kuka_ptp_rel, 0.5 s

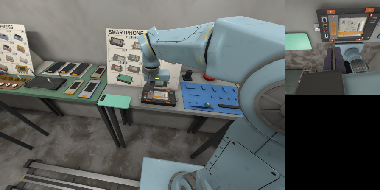R joints -22 4 13 104 -26 85 0, 384 214 98, 1 0 -100, 18 -98 0, 7. Torso joints 258. Base. Head 8 46. Camera 19 196 427, 69 10 -72, 14 -99 0

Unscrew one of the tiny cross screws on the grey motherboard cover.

PTP_REL {A1 2.46, A2 -0.41, A3 2.50, A4 0.55, A5 -0.03, A6 -0.05, A7 -53.01}
GRIP(0.0)
